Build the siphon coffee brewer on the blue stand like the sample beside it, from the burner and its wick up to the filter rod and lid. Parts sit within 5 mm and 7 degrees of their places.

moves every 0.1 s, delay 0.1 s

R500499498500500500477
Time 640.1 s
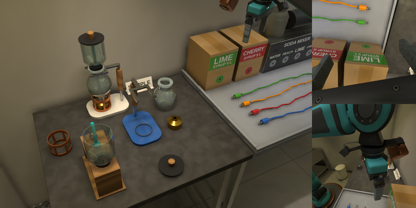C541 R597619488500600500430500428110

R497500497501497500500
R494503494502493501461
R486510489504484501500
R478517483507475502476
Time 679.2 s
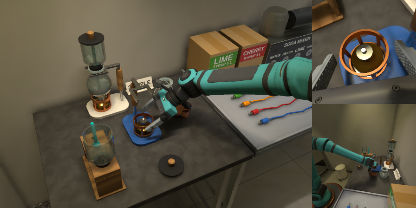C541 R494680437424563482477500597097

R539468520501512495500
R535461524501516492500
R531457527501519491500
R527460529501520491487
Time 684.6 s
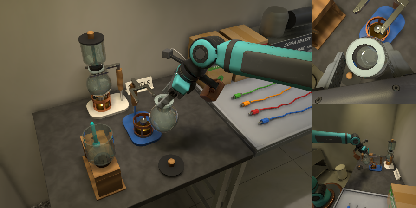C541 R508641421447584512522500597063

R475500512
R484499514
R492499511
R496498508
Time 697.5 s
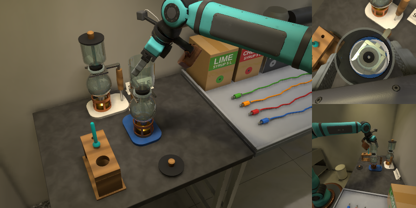C541 R491619437449585516529499596085

hold
hold
R503496498
R506490497
R510481494
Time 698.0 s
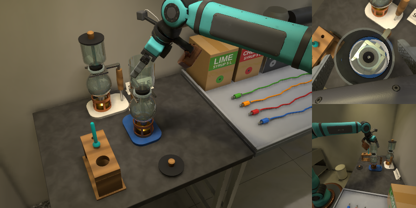C541 R491619437449585516529499596106

R512472491500499500500
R508467485500498499500
R498467478499496497500
R485475469499494495500
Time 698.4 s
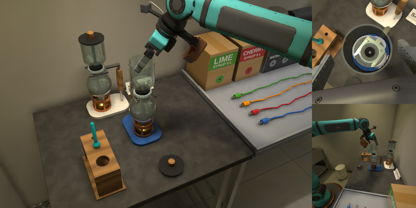C541 R495611435449585516528499596106

R472485460498492494500
R464497454498490493480
R460508452498490493500
R459519455498491493464
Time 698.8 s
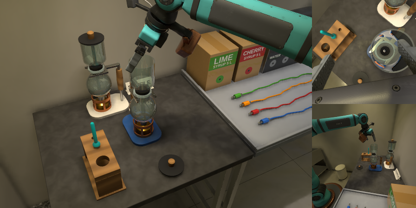C541 R487605423454588510520499598103

R460529459499492493500
R463536462499492493481
R465541465499492493500
R467543468499493493480
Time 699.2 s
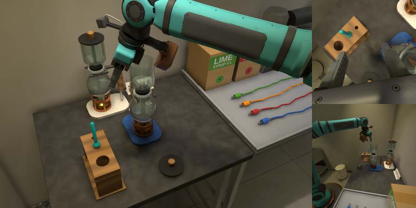C541 R473614408461592505510499599048

R469544472499494494500
R474541477499495495500
R480536483499496496500
R487528489
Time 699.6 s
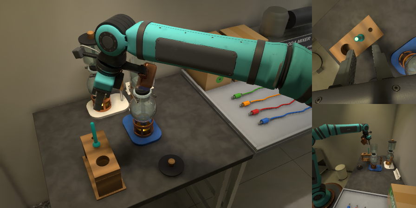C541 R462629398468595501502499600028

R492520494
R496512498
R498507499500500500500
hold
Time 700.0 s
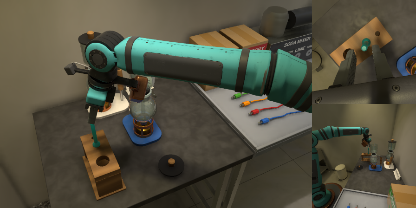C541 R458637395470596500500500600028

hold
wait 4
R502499501
hold
hold
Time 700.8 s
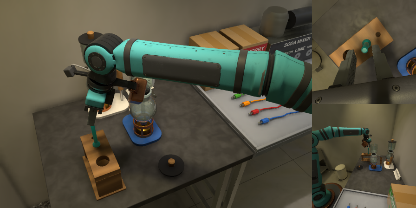C541 R457639395471596500500500600028

hold
R500502500
R499507500
R498511500
R497512500
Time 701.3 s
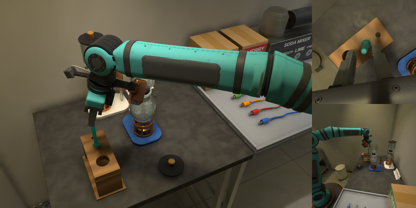C541 R457640395471596500500500600028

R498510500
R498507500
R500504500
R500502500
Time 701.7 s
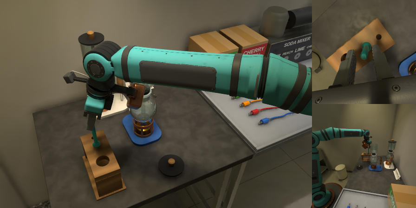C541 R456644395471596500500500600028

hold
hold
R501498500500500500472
hold
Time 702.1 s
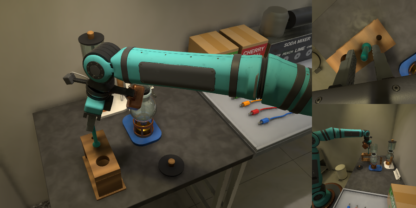C541 R455645395471596500500500600028

hold
hold
R502498500
R502492500
R502484500
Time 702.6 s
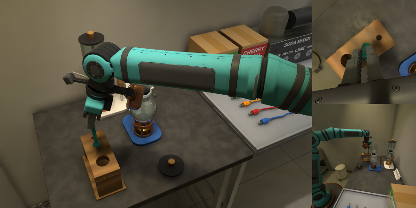C541 R455645395471596500500500600010

R501474500
R502467500
R503463501
R505460504
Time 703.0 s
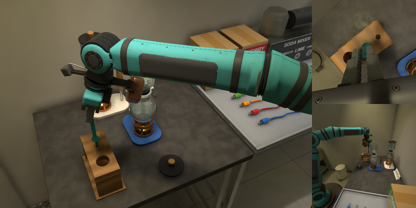C541 R455637395471596500500500600010

R510453510500502501500
R515446515500503501500
R520440520500504500500
R522437522500505500500
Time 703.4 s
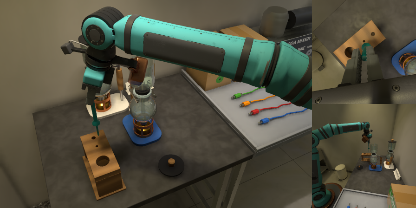C541 R459621399470596501503500600010

R523438525500505500500
R525438526500505500500
R526439526500505500500
R527439527500506500500
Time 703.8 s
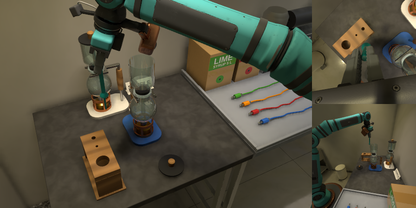C541 R466600407471596502508500600010

R528442529500507501500
R532445533500507501500
R536454539500508501500
R539464544500508500500
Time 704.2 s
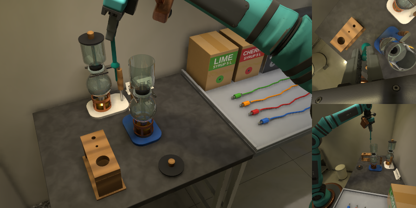C541 R476580418471595505516500599010

R539479544501509500500
R536493540501508500500
R529512531501507500500
R521529523
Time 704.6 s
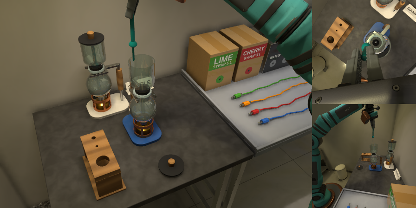C541 R488574432471595508526500597010

R512547514500503500500
R507555506
R504554502
R503546500
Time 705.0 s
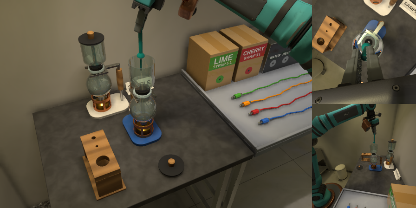C541 R492590437471595508529500596010

R502534500
R501522499
R501512499
R501507499
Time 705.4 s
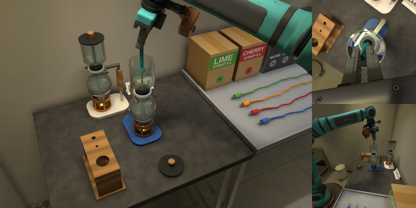C541 R492601437471595509529500596010

R501503500
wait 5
R501499499
hold
hold
R501502499500500499500
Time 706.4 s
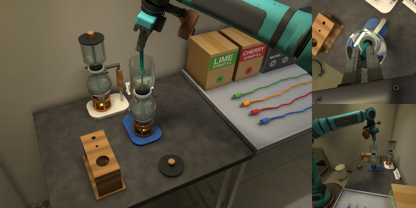C541 R492603437471595509529500596010

R500507499501500499500
R500516499
R500522499501500499500
R501526499
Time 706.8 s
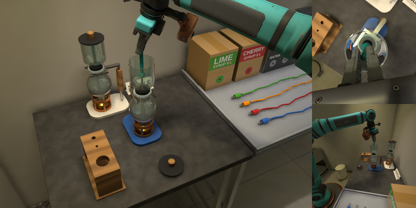C541 R492607437472596509529499596010

R501525500
R501522500
R502519500
R502515499
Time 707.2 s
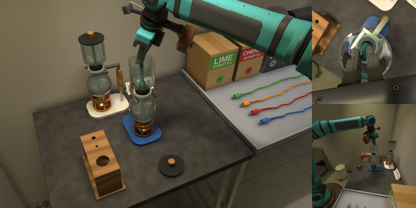C541 R492615437473596510529499596010

R501511499
R501507499
R501504499
hold
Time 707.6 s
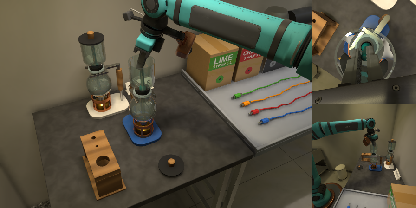C541 R492620437473596510529499596010

hold
R501499500500500500518
hold
hold
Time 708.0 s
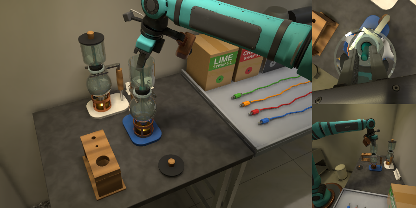C541 R492620437473596510529498596028

hold
R501498499
R501492499
R501484499
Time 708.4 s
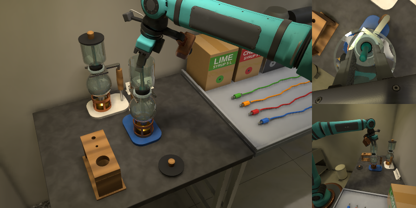C541 R492620437473596510529499596028

R502473499
R504466497
R510466491500500501500
R518472483500500502500
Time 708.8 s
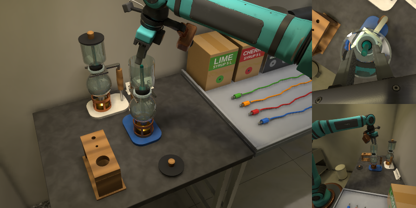C541 R492611437473596510529499596028

R529485473500500503500
R537498466501500504516
R538516463501500504500
R535531463501500504500
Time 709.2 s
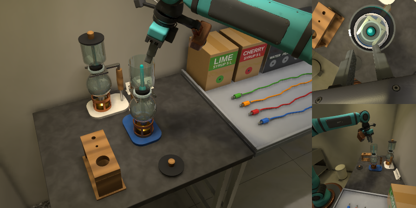C541 R502607428469595510529499596028

R528545467501499504500
R523552470501499504500
R520556473501499503500
R518557475501499503500
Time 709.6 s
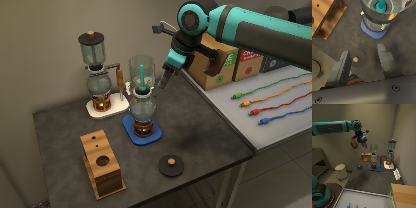C541 R511622417464593511528499596044

R516558475501499503500
R515559476501499504500
R514559475501499504500
R514559476501499504500
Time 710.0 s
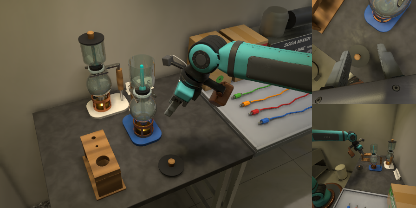C541 R516643409460591512527499596044

R513559476501499503500
R513559477500499503500
R510559478500499503500
R508557481500499503500
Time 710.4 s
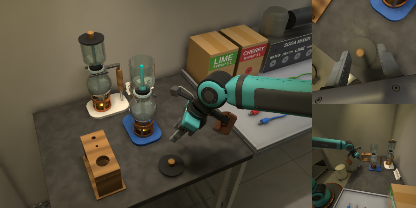C541 R520664401456589512526500596044

R505549485501499502500
R502540490
R499528494
R497519497500500501500
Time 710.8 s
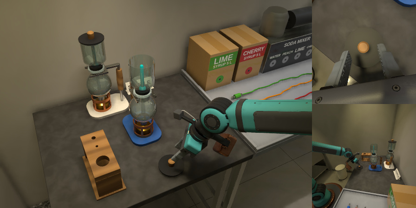C541 R522680396454588513525499597044

R497510499
R498506500
hold
hold
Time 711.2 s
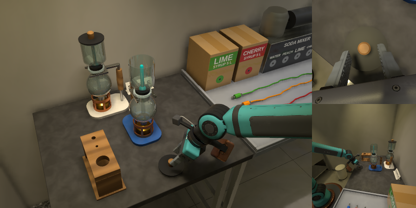C541 R520685396453588513525500597044

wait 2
R498503500
R496508501
R494514501
R493515502
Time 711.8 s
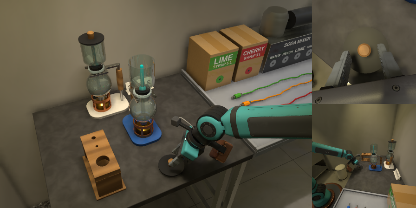C541 R519687396453588513525500597044

R494513501
R495509501
R497505500
R499503500
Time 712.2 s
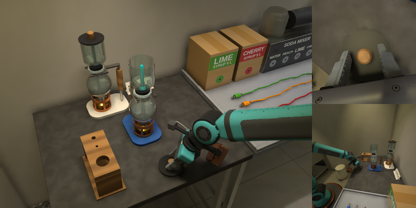C541 R517691397453588513525500597044

hold
R500500500
hold
R500499500500500500471
hold
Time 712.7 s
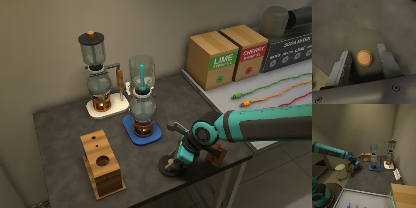C541 R517692397453588513525500597044

hold
hold
R501495500
R501488501
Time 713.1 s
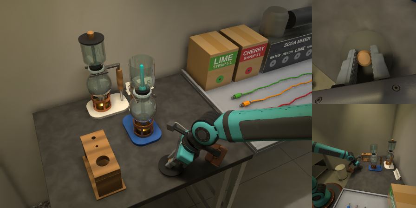C541 R517692397453588513525500597023

R500474503500500500490
R498458505
R497444508
R496435510
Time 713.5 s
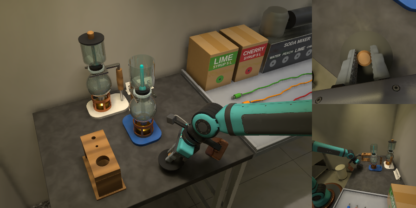C541 R516683398454588512526500597022

R496432512
R495430513
R495430513
R495430513
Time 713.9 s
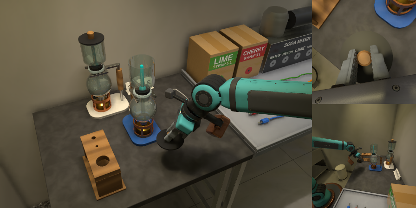C541 R514660402454588512525500597022

R495430513500501501500
R495431513
R494431514
R493432516
